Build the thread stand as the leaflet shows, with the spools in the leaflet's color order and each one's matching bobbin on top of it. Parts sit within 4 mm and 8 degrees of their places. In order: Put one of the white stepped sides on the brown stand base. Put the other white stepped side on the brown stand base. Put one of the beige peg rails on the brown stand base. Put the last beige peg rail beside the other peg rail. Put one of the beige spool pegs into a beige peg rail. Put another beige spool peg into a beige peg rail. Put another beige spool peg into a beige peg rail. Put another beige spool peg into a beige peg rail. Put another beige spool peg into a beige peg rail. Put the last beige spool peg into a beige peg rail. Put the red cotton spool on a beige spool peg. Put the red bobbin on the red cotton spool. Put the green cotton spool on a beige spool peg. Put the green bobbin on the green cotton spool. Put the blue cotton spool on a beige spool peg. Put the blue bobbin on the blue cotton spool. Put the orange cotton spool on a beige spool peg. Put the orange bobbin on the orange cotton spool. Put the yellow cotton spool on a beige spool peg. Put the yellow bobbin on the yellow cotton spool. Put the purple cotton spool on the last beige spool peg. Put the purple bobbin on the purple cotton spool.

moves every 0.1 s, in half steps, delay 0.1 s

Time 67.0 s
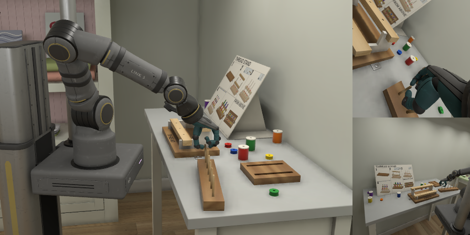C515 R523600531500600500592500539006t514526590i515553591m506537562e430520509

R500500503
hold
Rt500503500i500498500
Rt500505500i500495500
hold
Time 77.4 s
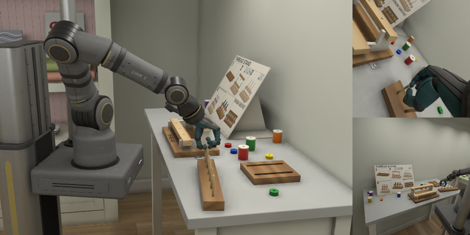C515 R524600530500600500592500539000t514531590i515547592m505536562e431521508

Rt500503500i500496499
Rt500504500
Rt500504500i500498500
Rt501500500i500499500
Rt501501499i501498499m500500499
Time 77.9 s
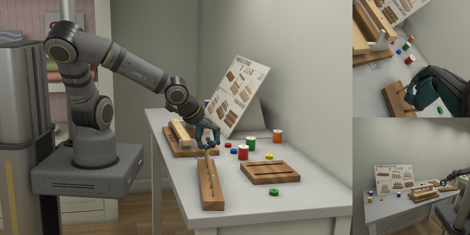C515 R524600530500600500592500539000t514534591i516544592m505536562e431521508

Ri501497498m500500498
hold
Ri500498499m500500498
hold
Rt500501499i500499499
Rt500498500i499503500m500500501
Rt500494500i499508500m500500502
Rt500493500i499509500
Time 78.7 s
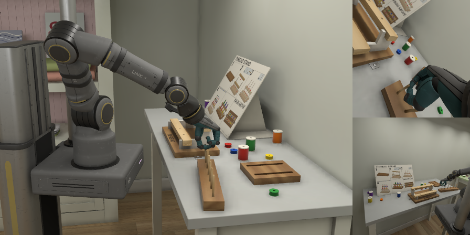C515 R524600530500600500592500539000t514533590i516543591m505536560e431521508

Rm500500502
hold
hold
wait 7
R498500504
R497500505
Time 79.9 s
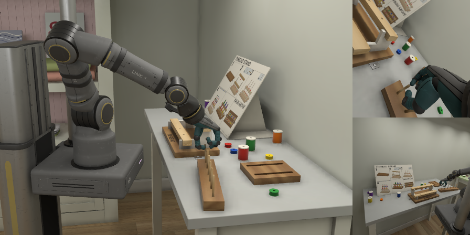C515 R524600530500600500592500539006t514526590i515552591m505536562e431521508

R494500508
R495500507
R497500505
hold
hold
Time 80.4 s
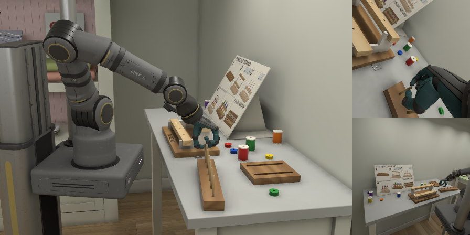C515 R523601532500600500592500539006t514526590i515552591m505536562e430520509

Rt500503500i500498500
Rt500505500i500495500
hold
Ri500495500
Rt500502500i500495500
Rt500502500i501495500
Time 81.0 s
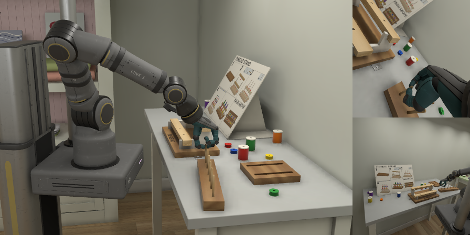C515 R523600532500600500592500539000t514531590i515547592m505536562e430520509

Rt500499499i500499499
Rm500500499
Rt500500499m500500498
Rt500503500i500498500
Rm500500498
hold
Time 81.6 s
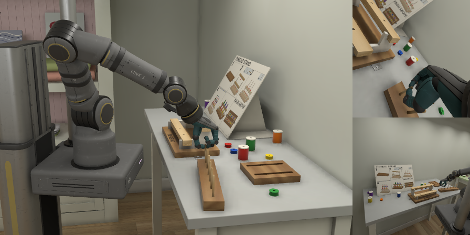C515 R523601532500600500592500539000t514530590i516546592m505536560e430520509

hold
R500484500t501501499
R501468502
R498448507e476502503
R496436520e473500505
R486434554502500499500e469496516
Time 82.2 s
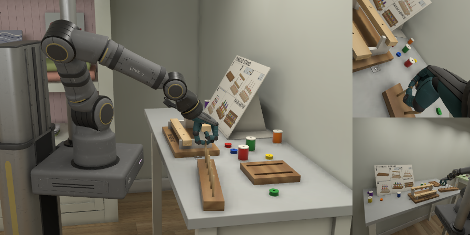C515 R523596532500600500592500539000t515530590i516546592m505536559e428520509

R477440589503500500500e471492525
R467458621504498499500
R462472636506498500500
R462480642507498499500
R461484645507498499500
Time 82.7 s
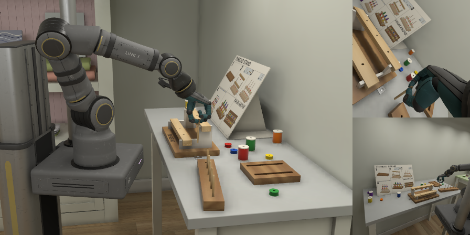C515 R518585550501600501592499540000t515531590i516546592m505536559e422519514

R461486645507498499500
R461486645508496501500
R460486646
R460486646508496501500
R461490645
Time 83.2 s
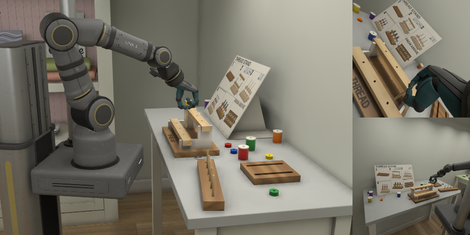C515 R510582578501600505591497541000t515531590i516546592m505536559e423514524

R462496639507498499500e533480553
R467512621507498499500
R473526597
R483536560506498500500
R492534531
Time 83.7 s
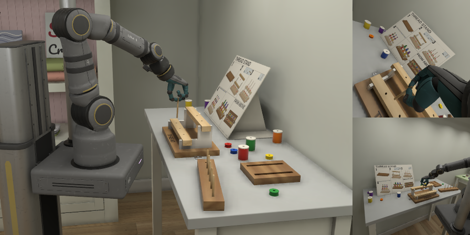C515 R502582608502600508591495542000t515531590i516546592m505536559e429510536

R499524508
R501512502
hold
hold
hold
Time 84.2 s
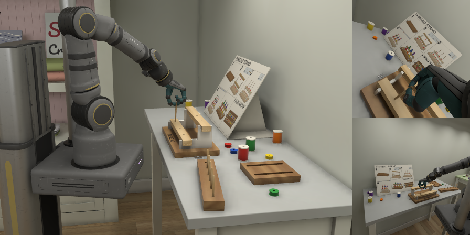C515 R501587612501599510590494542000t515531590i516546592m505536559e432510539

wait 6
R500498497
hold
hold
hold
R502498496503500495500
R500498494504500489500
R500498494504500489500
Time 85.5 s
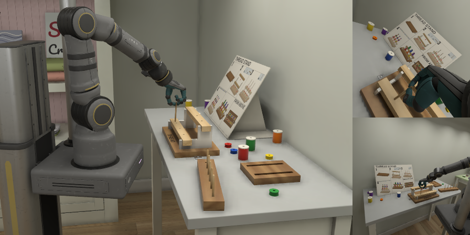C515 R501587612503599511590493542000t515531590i516546592m505536559e431510539

R502500496
R503504497
R502506499
R502508499
R502508499
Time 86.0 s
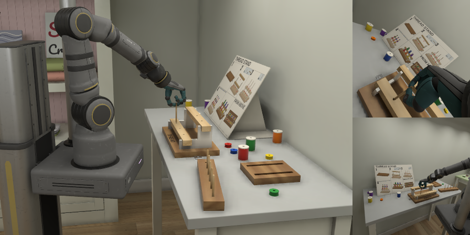C515 R501587612507599512590489542000t515531590i516546592m505536559e429510539

hold
hold
hold
hold
R502494499
R502488499
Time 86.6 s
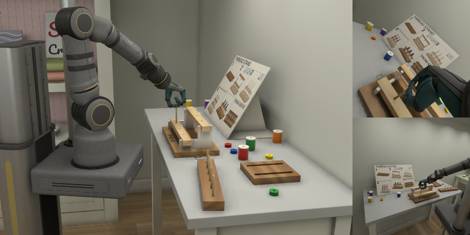C515 R501588612507599512590489542000t515531590i516546592m505536559e430510539

R502488499502500499500
hold
R502496499
hold
hold
hold
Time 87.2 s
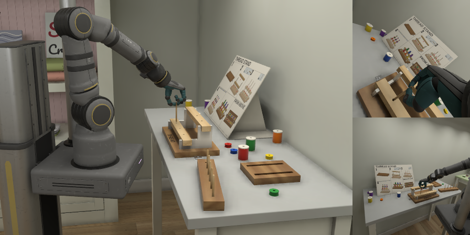C515 R501587612508599513590488542000t515531590i516546592m505536559e429510539

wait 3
R502500499
R502502499
R502504499
R502506499
R502508499
R502508499
hold
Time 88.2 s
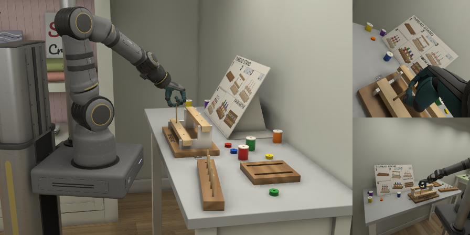C515 R501588612508599513590488542000t515531590i516546592m505536559e429510539

hold
hold
R502504496
R502508496
R500512497500500503500
R502514499
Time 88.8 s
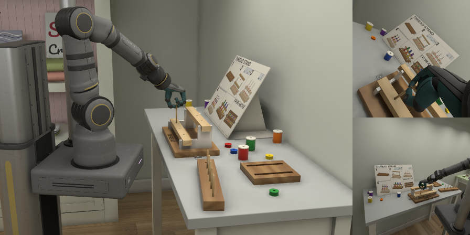C515 R501589612508599513590488542000t515531590i516546592m505536559e429510540

R502514499
R502512499i500498499
R502508499t500501500i500499500
Rt500499500i500501500
Rt500498500i500502500
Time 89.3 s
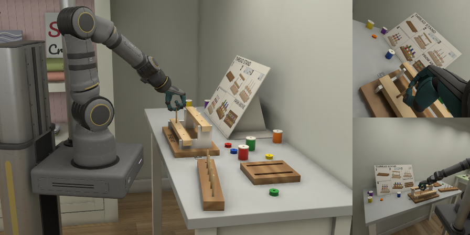C515 R501592612506599512590489542000t515530590i515546593m505536559e431510541

Rt500497500i500502500
Rt500497500i499503500
Rt500495500i499507500m500500501
Rt500498500i499506499m500500502
hold
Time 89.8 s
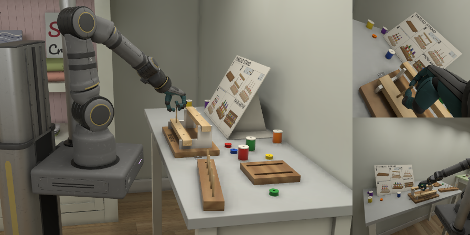C515 R501592612506599512590489542005t515526590i515551592m505536560e431510541

Rm500500502
hold
Ri500499500
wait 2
R502482499
R502464493t500499500
R507444475500502500500t500501500
R515438447498504501500
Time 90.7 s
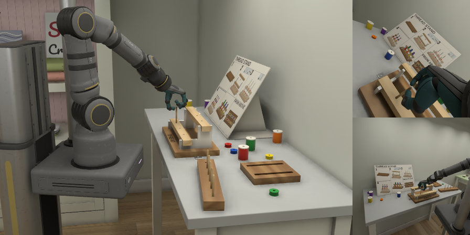C515 R501590612506599512590489542006t515526590i515553592m505536562e430510540

R523452408497508503500t500501500
R532472375494512502500
R536494352494514502500
R538506345493514504500e466526439
R538512342494514505500e473526447
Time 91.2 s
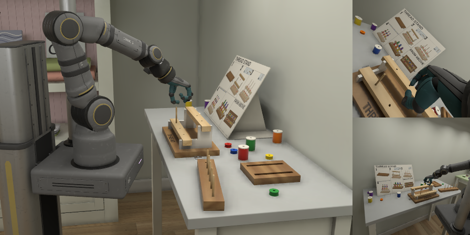C515 R506581593506599510593490537006t515526590i515553592m505536562e423513528

R540514341494516505500e478524456
R540512341493516504500e481520466
R540512341493516504500e488516474
R540512341491516505500e494512478
R540514341491516505500e506508482
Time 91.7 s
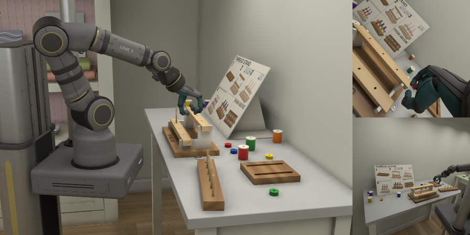C515 R514583560504600506596495527006t515526590i515553592m505536562e418518518

R541516343491516505500
R539520347493514504500
R535530364493514504500
R528538389494512502500
R519542425
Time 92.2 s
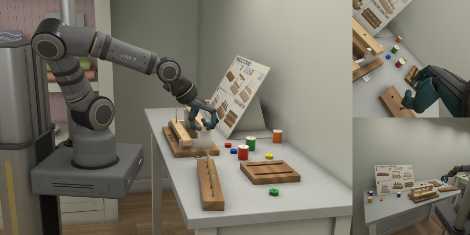C515 R522587529500600503598499518006t515526590i515553592m505536562e421519513

R512538455496504501500
R506526479
hold
hold
hold
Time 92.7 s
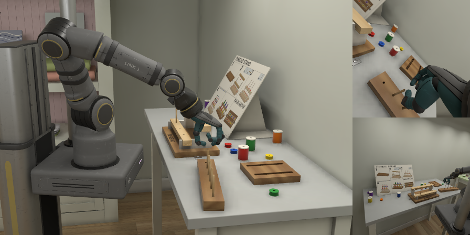C515 R524594519499600500599501514006t515526590i515553592m505536562e426519512

hold
R500516500499500498500
R500530500
R500536500
R500532500
R502520499
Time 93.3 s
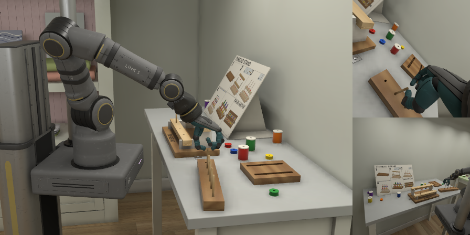C515 R524597519500600500599500514006t515526590i515553592m505536562e427518513

hold
R502502499500502500500
Rt500501500i501497500
Rt500504500i501495500
hold
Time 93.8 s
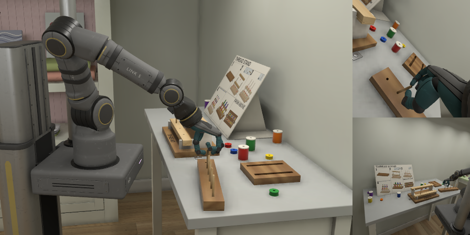C515 R524601519500600500599500514006t515526590i515553592m505536562e429518513

Ri500495500
Rt500503500i500495500
Rt500503500i501495500
Rt500503500i501496500
Rt500504500
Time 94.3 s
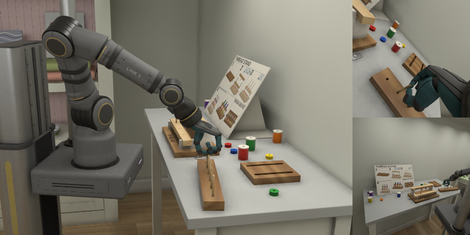C515 R524601519500600500599500513000t515531591i516545592m505536562e429518513

Rt500504500
Rt500500499i500498499m500500499
Rm500500498
R501500502t500501499i500497498
Rm500500498
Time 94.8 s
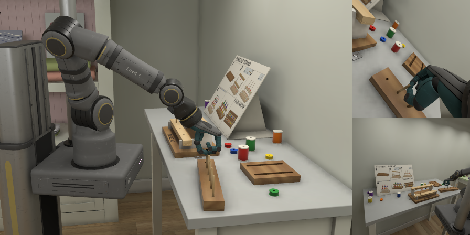C515 R524601518500600500599500513000t514533590i516542592m505536561e429518513

hold
hold
Rt501502499
hold
R501502502
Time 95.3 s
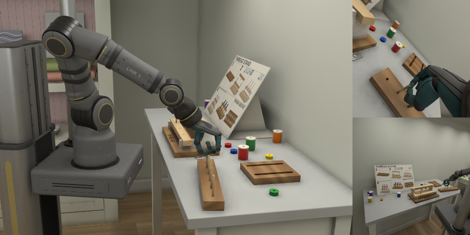C515 R524601519500600500599500513000t514533590i516542591m505536559e429518513

hold
hold
hold
hold
Rt501499500i500502500
